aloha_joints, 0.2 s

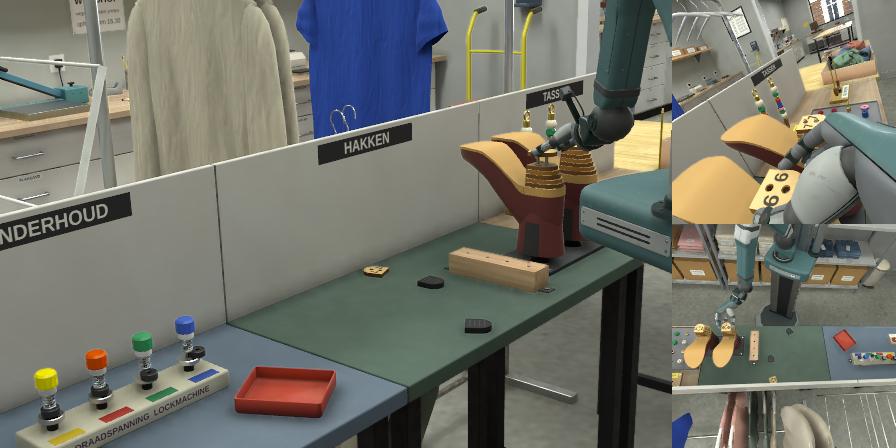R joints 13 36 130 -52 73, 622 -91 1051, 77 41 -48, 46 -89 -3, 28, tips 14 16 124, 15 74 126, 7 44 67. Torso joints 738. Base. Camera -924 1005 1440, 89 -36 -28, -39 -92 -4
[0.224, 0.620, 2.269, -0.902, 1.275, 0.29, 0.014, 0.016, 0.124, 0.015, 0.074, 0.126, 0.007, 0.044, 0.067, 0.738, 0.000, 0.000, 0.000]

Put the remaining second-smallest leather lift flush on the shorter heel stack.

[0.225, 0.638, 2.264, -0.914, 1.275, 0.14, 0.014, 0.021, 0.124, 0.016, 0.069, 0.125, 0.007, 0.044, 0.067, 0.738, 0.000, 0.000, 0.000]
